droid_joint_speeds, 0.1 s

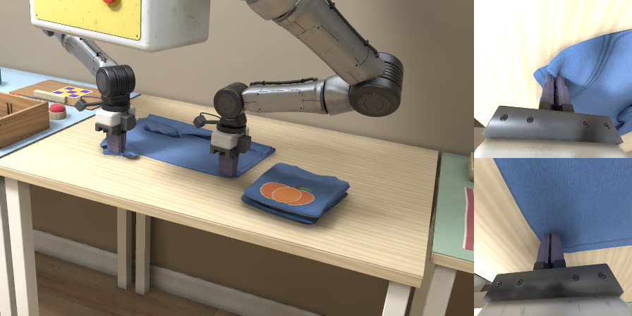R joints 49 35 -108 122 38 -77 6, 248 -114 795, 0 0 -100, 100 5 0, 1. L joints 50 44 -121 132 26 -75 20, 173 177 795, 0 0 -100, 100 6 0, 4. Torso joints 502. Base. Camera -785 -737 1325, 80 46 -38, 53 -85 8

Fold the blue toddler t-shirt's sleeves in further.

[0.02, -0.02, 0.02, 0.00, 0.04, -0.02, -0.01, 1.00, 0.07, 0.04, 0.03, 0.10, 0.08, -0.05, -0.02, 0.99, 0.001, 0.000, 0.000, 0.00]
